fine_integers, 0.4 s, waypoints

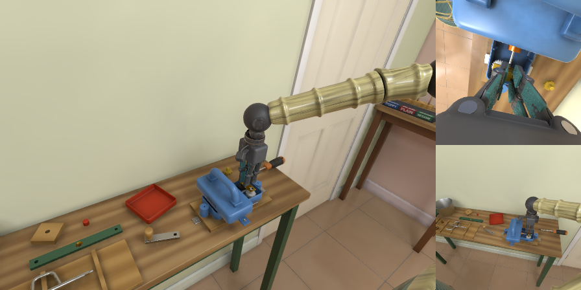R 649 -328 956, 0 -1 -100, 100 -5 0, 12. Base. Camera 191 196 1514, 65 -54 -53, -60 -80 7
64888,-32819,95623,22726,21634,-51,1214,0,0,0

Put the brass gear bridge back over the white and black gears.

64872,-32876,95181,22722,21622,-75,835,-3,0,-3
